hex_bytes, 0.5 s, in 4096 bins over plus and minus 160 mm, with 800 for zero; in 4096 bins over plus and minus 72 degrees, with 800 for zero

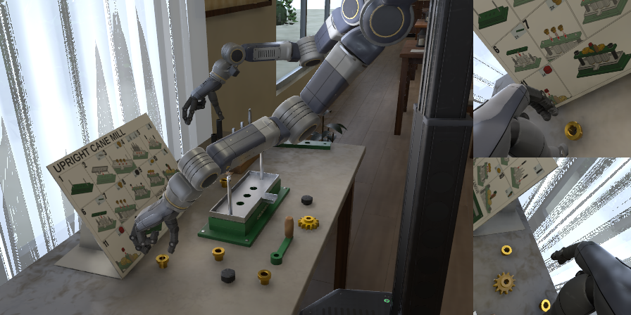R -123 430 1423, 0 100 0, -96 0 -29, 96, tips 15 -12 123, 23 104 125, 7 106 126, -10 40 66, -21 39 59. L -197 560 852, 0 100 0, 99 0 -16, 42, tips 15 -18 124, 23 -75 125, 6 -76 125, -10 -40 66, -21 -39 60. Base. Camera 622, -1 37 93, 100 3 0

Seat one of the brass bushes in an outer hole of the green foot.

8008008008008008000008008008008008008008008008008008008008008008008857FF8F380080080089B800800800800800800800800800800800800800800800800800800
